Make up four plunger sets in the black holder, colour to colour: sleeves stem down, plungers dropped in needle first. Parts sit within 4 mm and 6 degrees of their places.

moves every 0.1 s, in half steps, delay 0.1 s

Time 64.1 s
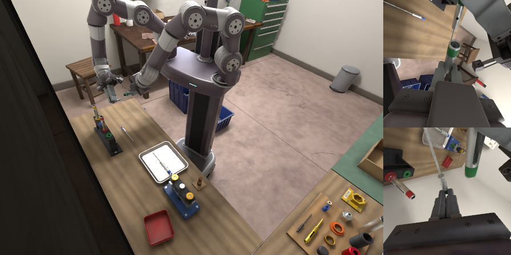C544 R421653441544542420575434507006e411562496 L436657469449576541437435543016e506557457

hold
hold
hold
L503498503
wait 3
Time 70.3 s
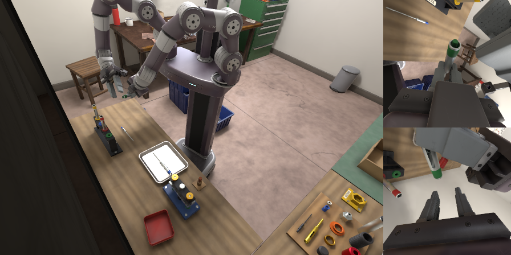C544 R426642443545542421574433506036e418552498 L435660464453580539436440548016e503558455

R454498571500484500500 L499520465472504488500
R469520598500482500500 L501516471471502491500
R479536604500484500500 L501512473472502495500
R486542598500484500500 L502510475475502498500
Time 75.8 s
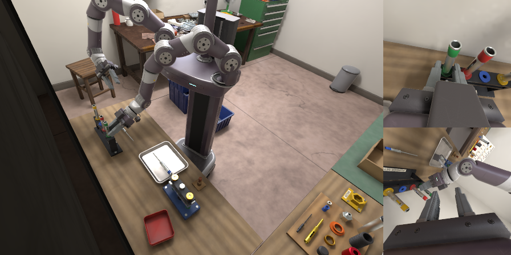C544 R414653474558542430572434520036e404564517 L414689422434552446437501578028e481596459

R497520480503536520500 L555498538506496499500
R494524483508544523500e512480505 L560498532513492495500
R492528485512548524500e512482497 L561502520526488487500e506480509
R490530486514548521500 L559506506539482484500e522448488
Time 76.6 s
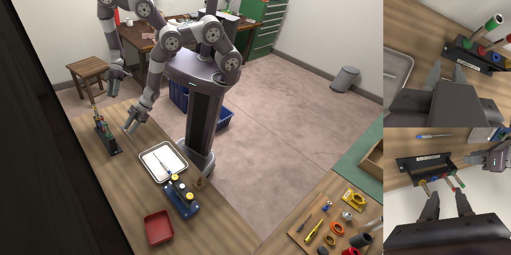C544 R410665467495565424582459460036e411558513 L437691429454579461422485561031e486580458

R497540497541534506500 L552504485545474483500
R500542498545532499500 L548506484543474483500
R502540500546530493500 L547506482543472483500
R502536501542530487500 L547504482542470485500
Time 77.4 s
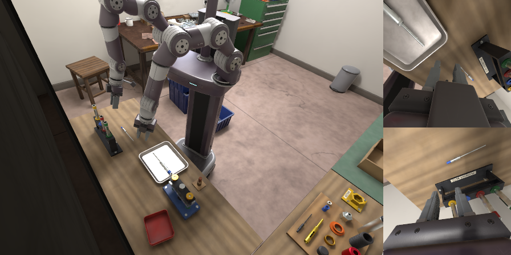C544 R410682468485597482549491413036e425557485 L457693422480598505402480509031e493573437

R509522502522540474500 L546504476537464493500
R510518500516542473500 L545504472535464493500
R509518502512544474500 L548506469536464495500
R509516502508546475500 L551506466534462496500
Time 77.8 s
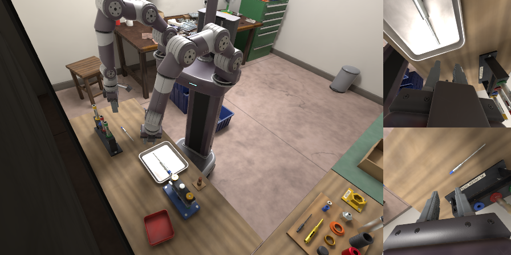C544 R412687467501600499519499402036e424561480 L466695417481594527403487477031e499577425

R508516498504546474500 L554510460532460498500
R508516498502546475500 L558512452529460501500
R507516496499546473500 L559518446523462502500
R509514496496544474500 L557524447517466502500
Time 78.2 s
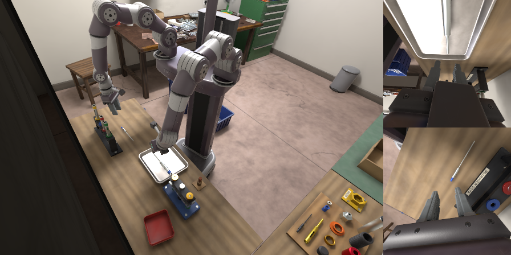C544 R413691467520598499484502401036e418567481 L477697407471586541415496448031e509584411

R509516494492544475500 L545530458510476500500
R507518494489544474500 L532530471504488499500
R505520495485544473500 L515518486500496500500
R504520493481542474500 L505506497
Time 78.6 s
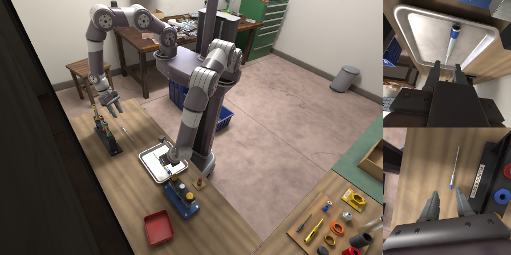C544 R415694465537592484453503412036e412574485 L486703399464583543424500435031e519592403

R504524493477540475500 L500500502
R502526491476536477500
R502530493480526484500
R503530497487516491500
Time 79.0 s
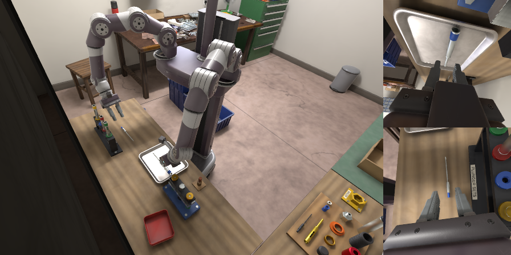C544 R415700462544579458430501428036e405585493 L486704399464583542424500435031e520593403

R504518499493508496500
hold
hold
hold
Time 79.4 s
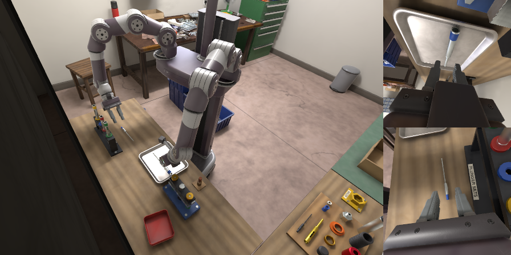C544 R415703462544576452426500432036e403592496 L486704399464583542424500435031e519593403

R510516500500498500484 L494514508500500500493
R516536498 L485532514
R514546497500500502500e495542487 L487544514500498502500
R508546498500500502500 L494548508500498502500
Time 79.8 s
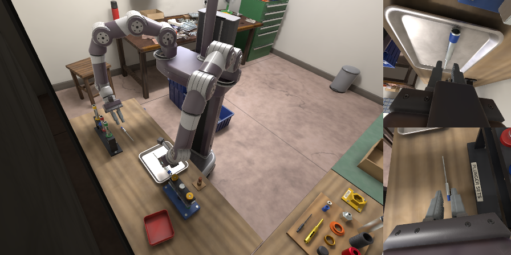C544 R417708461545576453427500432020e403596495 L483708401464583543424500435024e518596403

R506538500 L499540504
R502524501 L500524502
R502512501 L500512502
R502502501
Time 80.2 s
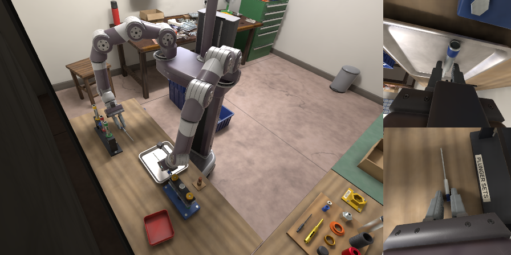C544 R417716461545576453427500431020e402603494 L483716401464583543424500435024e517605404

hold
L502498500
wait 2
R502502501500500502480 L500498502500500500476
hold
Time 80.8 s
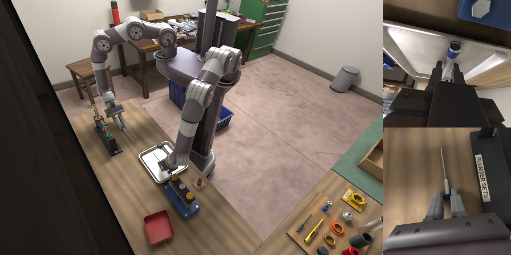C544 R417716461544576453427500432020e402604494 L483716401463583542424500435024e517605404

hold
hold
R502502500500500500500
hold
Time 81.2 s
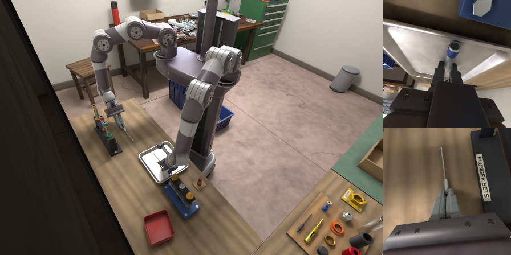C544 R417716461544576453427500431006e402604494 L483716402464583543424500435016e517605404

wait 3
L500500500
hold
hold
R501476498502500501500 L498482500494506500500
R501448498506500500500 L496466499485512500500
R501422496510502500500 L496458499475520500500
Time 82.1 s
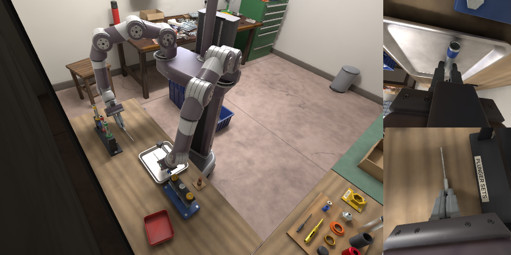C544 R417713461544577454427500432006e402602494 L482714401465584541422498437016e517604404

R500408492515506500500 L494460500469528500500
R500400484517510502500 L490462500464534497500
R498400476517512504500e523440486 L487466499462536497500e467442531
R496402468518514506500 L485468498462538497500
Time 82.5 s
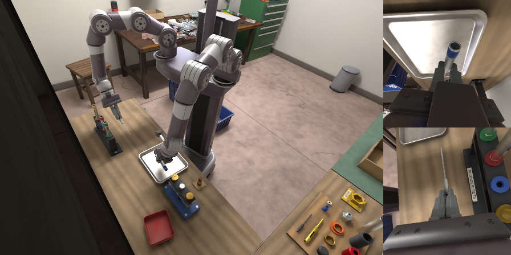C544 R417694458540583460423507436006e407581490 L480706401473593526411486457016e512590409

R497402462518514508500 L485472498464538497500
R498404457517514510500 L483474498464538497500
R496406451513514511500 L484474500464540497500
R497412445509512512500 L484476500466540496500
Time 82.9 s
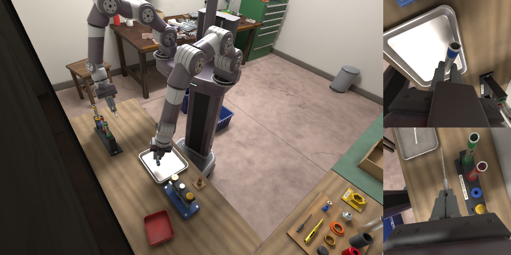C544 R415673450530590468416509446006e419560486 L476700400480598506402481490016e506580417

R499418438507512513500 L481478499466538496500
R501424432505510511500 L481478499466538494500
R503434429502510510500 L479478499466540494500
R505454437500510508500 L480480501466538494500
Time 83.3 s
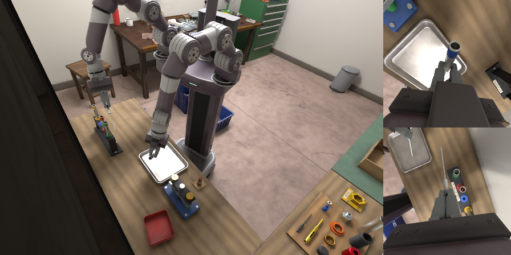C544 R415657436519594471412504453006e431547483 L472696399483598486404487523016e501575424

R508474449498508507500 L479480499466538494500
R507488471 L479480499463538493500
R504494491 L478478501463538493500
L478478501463536493500
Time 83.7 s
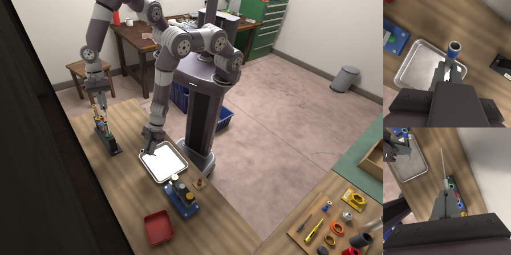C544 R416652427514594470410500457006e436545480 L468692399481592466415502552016e494571429

L475478500463536493500
L475480500463534493500
L475478500461534491500
L475478500459532492500
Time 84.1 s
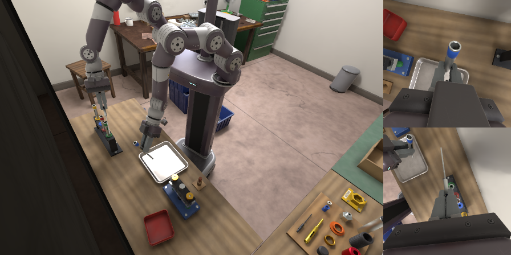C544 R416652427514594470410500457006e436545480 L462687398475582448432523570016e489571436

L474478502458530490500
L470476503458528490500
L469476501456528490500
L468476504456526488500
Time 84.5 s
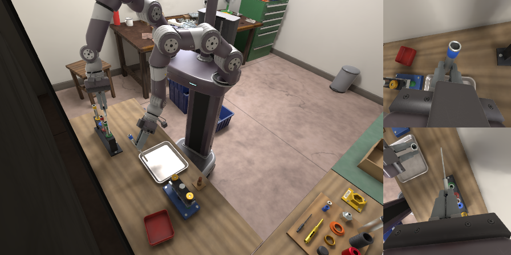C544 R416652427514594470410500457006e436545480 L455683398467565432452551572016e485575442

L468474504454524489500
L466472504454524489500
L464474505454522489500
L463474507454522489500
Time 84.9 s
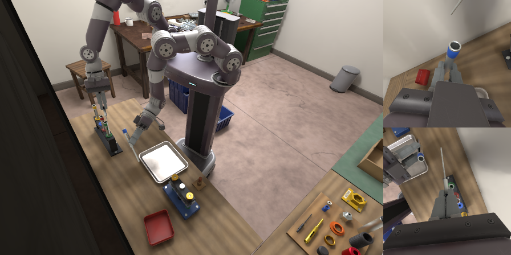C544 R416652427514594470410500457006e436545480 L448677399458543420471577557016e480582448

L461474508456520490500
L467478506465516492500
L475484506474512494500
L487490505487508497500
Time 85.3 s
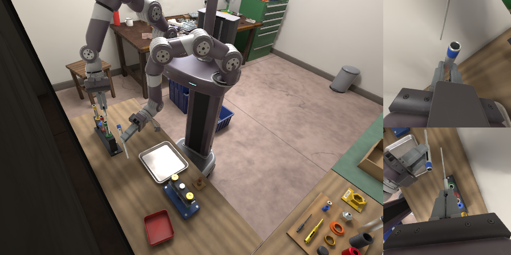C544 R415652427514594470410500457006e436545480 L440673400449523417484592536016e478590452

hold
hold
hold
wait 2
R497492528
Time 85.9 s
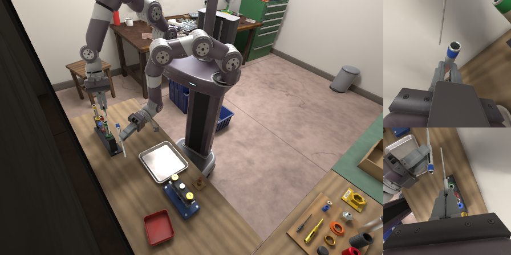C544 R416652427514594470410500457006e436545480 L438672400448521417485593533016e477592452

R489486554
R486482567 L502496501498500500500
R490484568
R501490560
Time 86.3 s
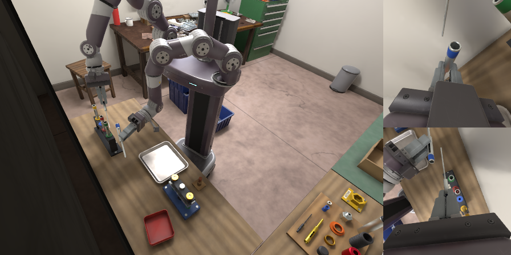C544 R413650436514594469410500457006e436542486 L438672400448521417485593533016e477592452

R510498547
R518506531
R520512516
R521512503
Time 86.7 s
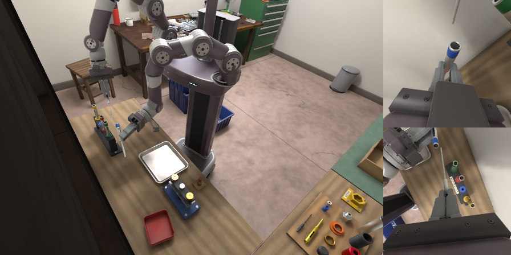C544 R414649446514594470410500457006e436539491 L438672400448520417485594532016e477592452

R517508494
R513506486
R512506483
R514506480
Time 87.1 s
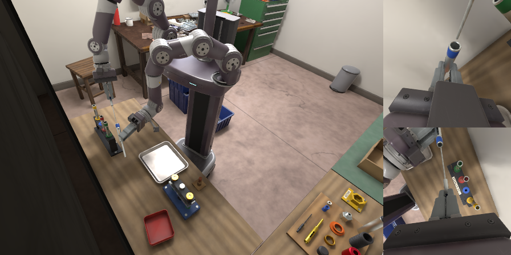C544 R417652445515594470410500457006e437540490 L438672400448520417485594532016e477592452

R515508476
R520512464
R527518452500500498500
R530520445
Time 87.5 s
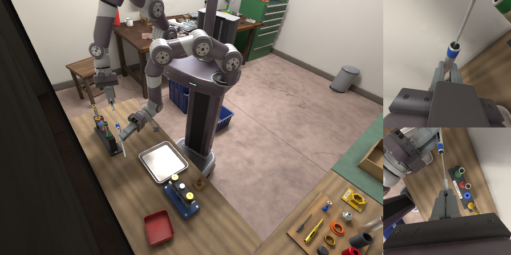C544 R420654440515594470410500457006e437542485 L438672400448520417485594532016e477592452

R526518448
R521512462
R515506478
R508502490
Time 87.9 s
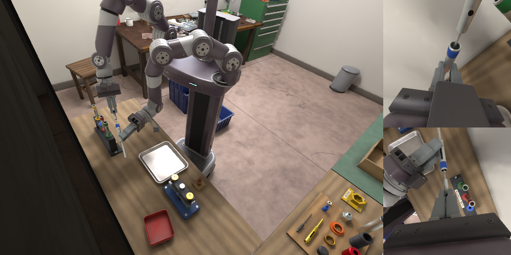C544 R425659429515594471410501457006e439546478 L438672400448520417485593532016e477592452

hold
R502498501
hold
hold
R503498497
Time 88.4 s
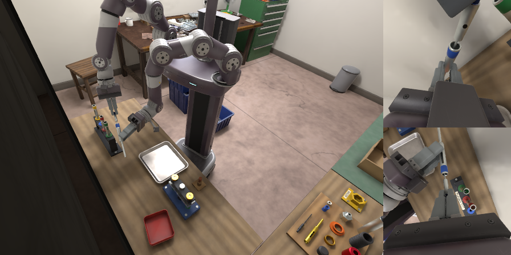C544 R426659428515594470410501457006e439547477 L438672400448520417485594532016e477592452

R506500492
R508502490
R508502492
R508502492
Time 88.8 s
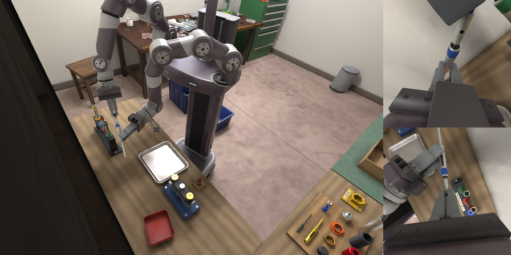C544 R427660426515594470410501457006e440548476 L438672400448520417485594532016e477592452

R508502490
R508502490
R506500492
R506500492
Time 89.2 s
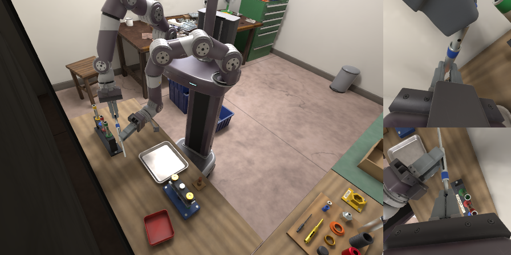C544 R428661424515594470410501457006e440549474 L438672400448520417485594532016e477592452

R508502492
R508502490
R508502490
R506502492
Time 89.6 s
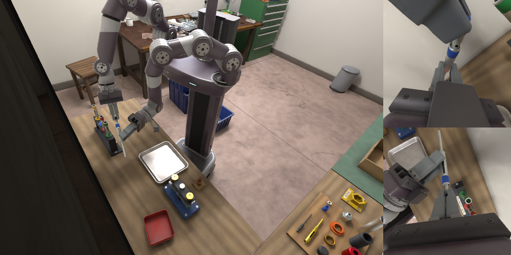C544 R429662422515594470410501457006e441550473 L438672400448520417485594532016e477592452

R506502492
R508502492
R508500492
R505500495
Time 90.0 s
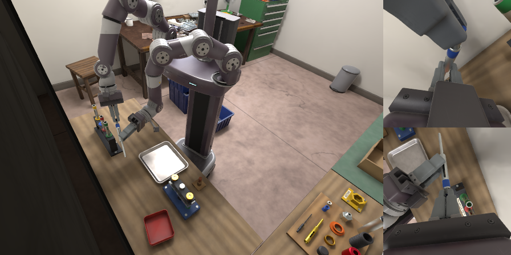C544 R430663420515594470410501457006e441551471 L438672400448520417485594532016e477592452

hold
hold
hold
R502498501500500502516
hold
